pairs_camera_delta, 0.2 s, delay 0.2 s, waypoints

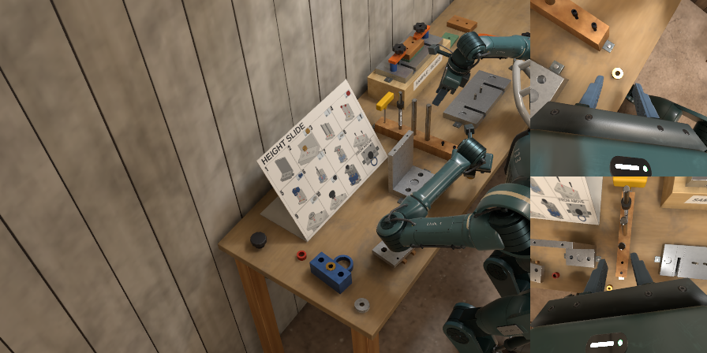R 520 -241 1929, -21 55 81, 38 -71 59, 42. L 617 -26 1924, 30 19 93, 93 15 -33, 52. Base. Camera 1531, -15 -68 -72

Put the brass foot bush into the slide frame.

R: position x=-4 y=+6 z=+8 rotation rx=-0.8 ry=+6.5 rz=+1.8 | L: position x=+0 y=+0 z=+0 rotation rx=+0.0 ry=+0.1 rz=-0.4 | base forward=+0 left=+0 turn_left=+0.0
